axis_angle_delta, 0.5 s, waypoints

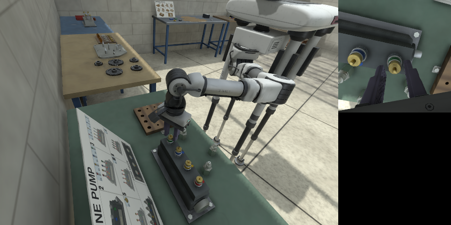R 792 132 148, 0 0 -100, 31 -95 0, 29. Base. Camera 1063 439 596, -49 -60 -64, -81 58 8

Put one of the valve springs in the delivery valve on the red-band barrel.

position: -3.5 -5.2 1.6; rotation: 0.00 -0.01 1.00 8.2
